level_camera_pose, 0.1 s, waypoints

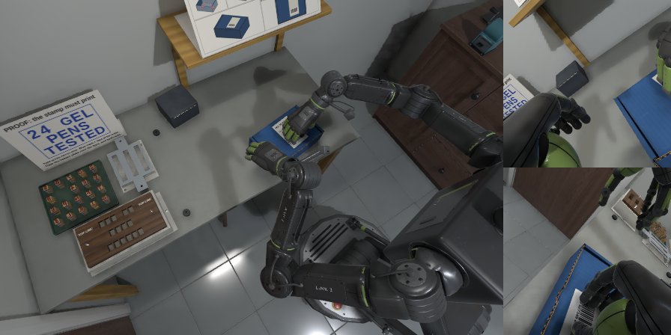R 215 844 492, 1 100 0, -79 0 -62, 24, tips 15 30 123, 21 69 125, 4 69 125, -12 71 122, -28 73 109. L 88 778 364, -10 99 14, 63 17 -76, 70, tips 15 -4 125, 21 -89 125, 4 -90 125, -13 -90 122, -27 -90 109. Base. Camera 1668, 5 91 40, 100 -6 0
R554711373501600500421500438024t500500500i500500500m500500500r500500500l500500500 L522694341490599514563517424070t500500500i500500500m500500500r500500500l500500500 B500500500

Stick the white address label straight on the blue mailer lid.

R559701377498600500408498460069t500474501i500520501m500520501r500518500l500517499 L522694341490598514562518424070i500499500l500498500
